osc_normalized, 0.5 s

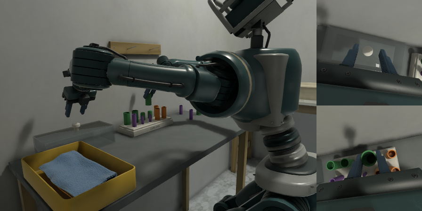R 600 -45 169, 58 0 -82, 2 -100 2, 33. L 581 376 157, 57 1 -82, 1 -100 0, 50. Base. Camera -237 741 345, 68 -70 -20, -72 -69 -2

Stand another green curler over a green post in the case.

[0.025, 0.206, -0.064, 0.000, 0.000, 0.000, 0.49, 0.000, 0.000, 0.000, 0.000, 0.000, 0.000, 0.08, 0.000, 0.000, 0.000]
